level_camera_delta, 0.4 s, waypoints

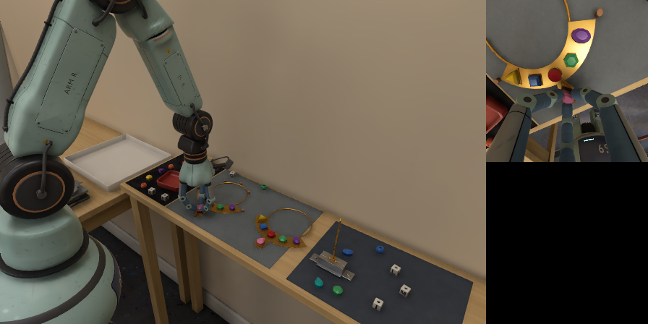R -120 582 756, 1 100 0, -16 0 -99, 15, tips 0 -15 146, 14 8 147, -14 8 146. Camera 608, 0 50 86, 100 0 0

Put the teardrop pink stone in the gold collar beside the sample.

R501504501498502502485t500504499i487495494m512497494
